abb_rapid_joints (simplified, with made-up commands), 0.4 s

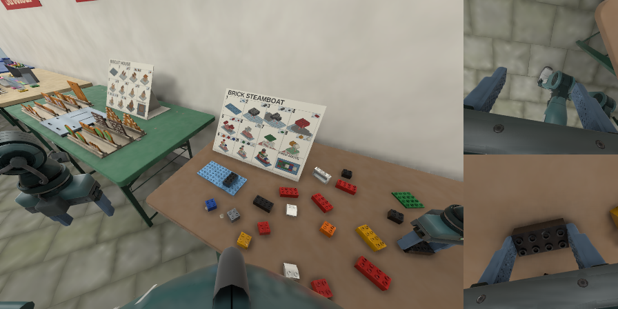R joints 81 103 -101 110 85 -70 14, 280 -519 789, 0 0 -100, 11 99 0, 63. L joints 106 90 -107 129 -91 89 -125, 318 367 886, 0 0 -100, 27 -96 0, 85. Torso joints 322. Base. Head 0 40. Camera 114 0 1260, 77 0 -64, 0 -100 0
T_ROB_R: MoveAbsJ [80.6,103.2,-101.5,109.8,84.9,-69.7,13.8], v10, fine, tool0;
T_ROB_R: g_MoveTo 63.3;
T_ROB_L: MoveAbsJ [106.4,89.7,-107.2,128.7,-90.6,89.4,-125.4], v10, fine, tool0;
T_ROB_L: g_MoveTo 85.0;
Set_torso [322.3];
Set_base [0.0,0.0,0.0];
Set_head [0.0,40.0];

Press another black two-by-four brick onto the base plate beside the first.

T_ROB_R: MoveAbsJ [81.2,103.7,-99.5,111.2,85.3,-72.2,14.7], v20, fine, tool0;
T_ROB_R: g_MoveTo 52.0;
T_ROB_L: MoveAbsJ [106.4,89.8,-107.2,128.7,-90.7,89.4,-125.5], v10, fine, tool0;
Set_base [-0.1,0.1,0.0];
